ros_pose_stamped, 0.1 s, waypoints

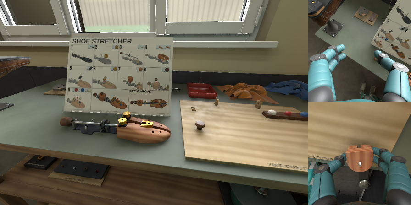R 344 -468 56, -1 1 -100, -5 -100 0, 53, tips 0 -35 145, 12 35 146, -12 35 147. L 507 349 259, 60 16 -79, 26 -97 0, 69, tips 0 44 145, 12 -43 147, -12 -43 147. Base. Head -7 28. Camera 197 -11 254, 88 -11 -46, -12 -99 0
right_pose: {position: {x: 0.3437, y: -0.4682, z: 0.0564}, orientation: {x: -1.000, y: 0.023, z: 0.004, w: 0.003}}
right_gripper: {position: 0.0526}
right_thumb: {thumb_x: 0.0000, thumb_y: -0.0350, thumb_z: 0.1451}
right_index: {index_x: 0.0115, index_y: 0.0346, index_z: 0.1463}
right_middle: {middle_x: -0.0115, middle_y: 0.0348, middle_z: 0.1465}
left_pose: {position: {x: 0.5067, y: 0.3489, z: 0.2592}, orientation: {x: -0.937, y: -0.123, z: -0.325, w: 0.042}}
left_gripper: {position: 0.0694}
left_thumb: {thumb_x: 0.0000, thumb_y: 0.0439, thumb_z: 0.1455}
left_index: {index_x: 0.0115, index_y: -0.0426, index_z: 0.1467}
left_middle: {middle_x: -0.0115, middle_y: -0.0425, middle_z: 0.1466}
base: {forward: 0.0000, left: 0.0000, turn_left: 0.000}
head: {pan: -0.121, tilt: 0.480}

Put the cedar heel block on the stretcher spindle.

right_pose: {position: {x: 0.3438, y: -0.4675, z: 0.0705}, orientation: {x: -1.000, y: 0.027, z: 0.004, w: 0.003}}
right_gripper: {position: 0.0376}
right_thumb: {thumb_x: 0.0000, thumb_y: -0.0183, thumb_z: 0.1415}
right_index: {index_x: 0.0115, index_y: 0.0216, index_z: 0.1442}
right_middle: {middle_x: -0.0115, middle_y: 0.0228, middle_z: 0.1444}
left_pose: {position: {x: 0.5066, y: 0.3488, z: 0.2591}, orientation: {x: -0.937, y: -0.123, z: -0.325, w: 0.042}}
left_gripper: {position: 0.0697}
left_index: {index_x: 0.0115, index_y: -0.0427, index_z: 0.1467}
left_middle: {middle_x: -0.0115, middle_y: -0.0429, middle_z: 0.1467}
base: {forward: 0.0002, left: 0.0002, turn_left: 0.000}
head: {pan: -0.107, tilt: 0.480}
